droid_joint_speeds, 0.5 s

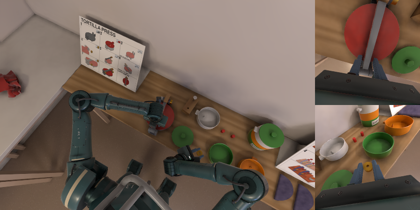R joints 122 12 -126 133 -108 99 156, 393 -163 59, 62 -53 -58, -65 -76 0, 27. L joints 107 34 -100 107 102 -85 77, 427 107 69, 3 0 -100, 9 -100 0, 33. Torso joints 306. Base. Camera 217 4 923, 33 16 -93, 47 -88 2

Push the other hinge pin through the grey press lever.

[0.00, 0.00, 0.00, 0.00, 0.00, 0.00, 0.00, 1.00, 0.05, -0.11, 0.14, -0.27, 0.20, -0.24, -0.48, 0.66, 0.000, 0.000, 0.000, 0.000]
